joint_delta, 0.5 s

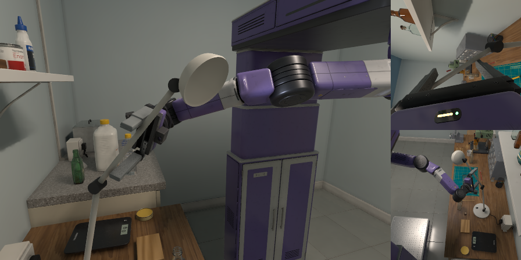R joints 92 92 119 43 144 97 -42, 293 -782 454, 85 -51 -16, -32 -25 -91, 110. Torso joints 529. Camera 731 -765 589, -93 28 -22, 29 96 0

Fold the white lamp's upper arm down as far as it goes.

R458494526609529526234500
